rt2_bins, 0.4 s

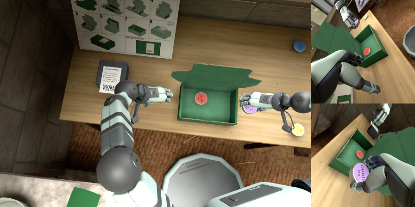R 380 -186 127, 0 0 -100, 62 79 0, 48, tips 12 11 104, 18 71 106, 3 71 105, -11 65 102. L 501 150 153, 0 0 -100, 9 100 0, 76, tips 12 5 104, 18 -84 106, 3 -84 105, -11 -84 102. Base. Camera 306 229 1040, 21 -8 -97, -31 -95 1

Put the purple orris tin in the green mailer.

0 152 200 128 128 129 131 151 128 128 128 128 128 128 128 127 128 128 128 128 128 128 128 128 128 128 16 128 128 128 128 128 128 128 128 128 128 128 128 128 128 128
